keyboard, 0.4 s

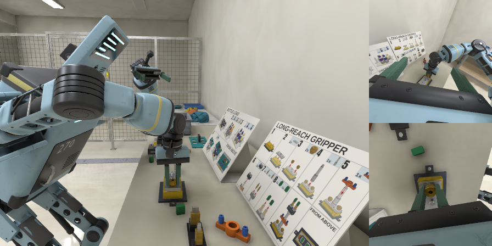R -39 340 664, 0 100 -1, -98 0 -21, 24. L -122 -14 895, 51 28 -81, -84 -3 -54, 110. Base. Camera 407, 0 20 98, 100 -1 0

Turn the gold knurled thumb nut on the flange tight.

R> e10 x24
